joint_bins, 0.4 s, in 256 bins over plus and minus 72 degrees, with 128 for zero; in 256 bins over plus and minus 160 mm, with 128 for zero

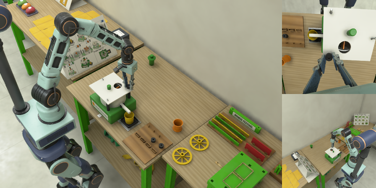R joints -12 27 -24 108 14 47 143, 490 -58 973, 1 0 -100, -31 95 0, 26. Torso joints 383. Base. Camera -288 -1111 2264, 44 53 -72, 77 -64 0

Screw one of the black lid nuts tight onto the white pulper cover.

128 128 128 128 128 128 128 76 128 128 128 128
